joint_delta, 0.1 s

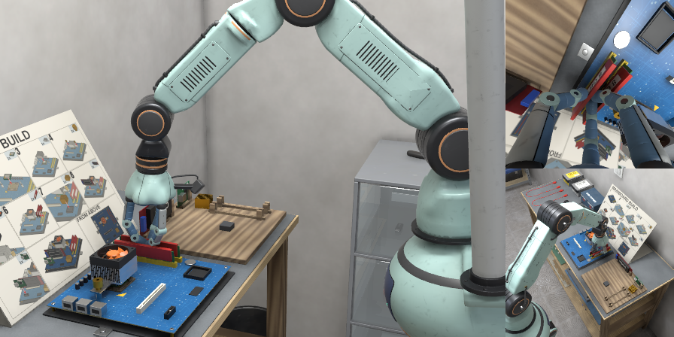R joints -14 34 94 -5 40 -69, 530 128 56, 9 -1 -100, 5 100 0, 5, tips 0 -11 145, 5 8 145, -8 8 145. Torso joints 282. Base. Camera 3 1193 605, 27 -91 -32, -96 -28 0

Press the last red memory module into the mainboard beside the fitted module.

R499487500499513502501t500500499i501500500m500500499 B500500500
